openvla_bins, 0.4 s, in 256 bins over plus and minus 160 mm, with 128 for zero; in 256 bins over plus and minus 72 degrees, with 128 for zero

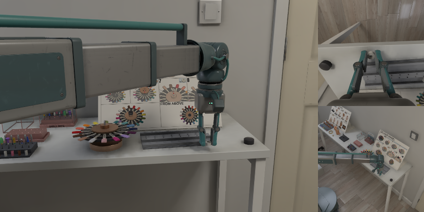R 135 92 790, 1 97 25, -100 3 -9, 17. Base. Camera 323, -1 -97 -25

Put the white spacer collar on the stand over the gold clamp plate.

58 97 132 128 128 128 30 128 128 128
